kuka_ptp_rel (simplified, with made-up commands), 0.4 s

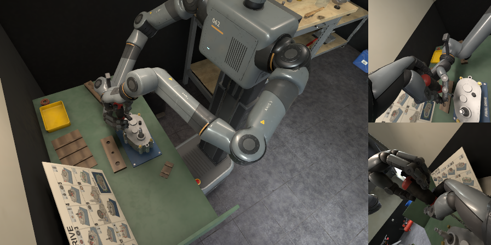R joints 22 50 -55 78 -9 54 141, 502 -91 1082, -40 91 0, 91 40 0, 5, tips 17 36 124, 24 58 124, 6 57 124, -14 58 121. L joints 61 33 -66 110 50 -63 33, 512 -114 1139, 0 0 -100, -58 81 0, 40, tips 17 -18 123, 26 -75 125, 6 -75 124, -13 -40 66. Torso joints 843. Base. Camera 698 392 1807, -42 -39 -82, -77 63 10

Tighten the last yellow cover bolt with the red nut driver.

R: PTP_REL {A1 -0.15, A2 0.13, A3 0.08, A4 0.33, A5 -0.04, A6 -0.15, A7 -0.03}
L: PTP_REL {A1 -0.06, A2 0.11, A3 0.02, A4 0.28, A5 -0.12, A6 -0.09, A7 0.14}
L: GRIP(37.2)
L: SET_thumb({thumb_x -0.7, thumb_y -3.1, thumb_z 0.0})
L: SET_index({index_x 0.3, index_y 2.9, index_z 0.0})
L: SET_middle({middle_x 0.0, middle_y 1.6, middle_z 0.1})
